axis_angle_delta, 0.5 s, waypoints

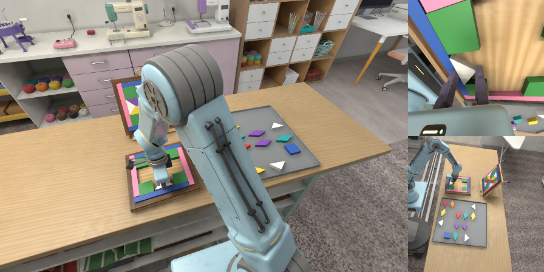R 432 192 904, -13 0 -99, 99 5 -13, 33. Base. Head -17 45. Camera 18 161 1506, 68 -21 -71, -29 -96 0

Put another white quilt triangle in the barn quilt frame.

rotation: 0.50 -0.84 0.22 0.2; gripper: 4.8
base: 0.0 0.0 0.0
